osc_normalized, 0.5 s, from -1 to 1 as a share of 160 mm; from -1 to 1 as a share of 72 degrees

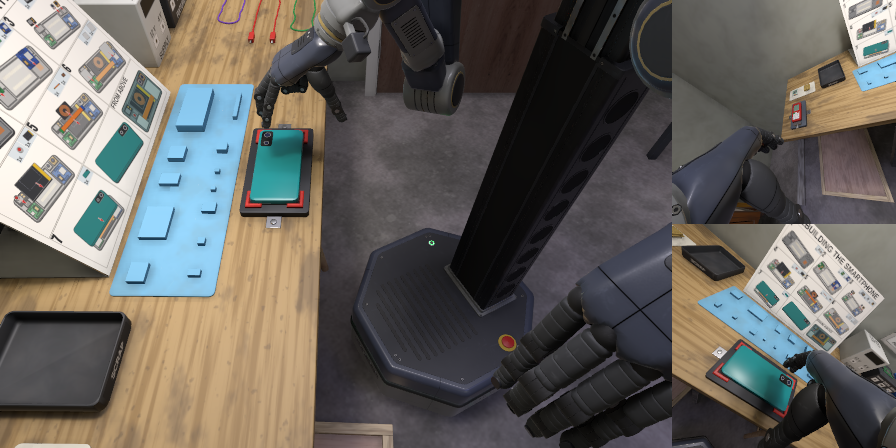R 337 -128 955, -5 2 -100, 89 -46 -5, 96, tips 15 -12 123, 24 106 124, 7 107 126, -10 40 66, -22 39 60. L 334 359 1117, 0 0 -100, -100 0 0, 96, tips 15 12 123, 21 -106 124, 4 -106 125, -13 -107 122, -28 -104 102. Base. Camera 536 389 1420, -26 -53 -81, -89 45 -1

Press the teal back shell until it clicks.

[-0.071, -0.453, 0.368, -0.017, -0.036, 0.001, -1.00, 0.000, 0.000, 0.000, 0.000, 0.000, 0.000, 0.000, 0.000, 0.000, 0.000, 0.000, 0.000, 0.000, 0.000, 0.000, 0.000, 0.000, 0.000, 0.000, 0.000, 0.000, -1.00, 0.000, 0.000, 0.000, 0.000, 0.000, 0.000, 0.000, 0.000, 0.000, 0.000, 0.000, 0.000, 0.000, 0.000, 0.000, 0.000, 0.000, 0.000]
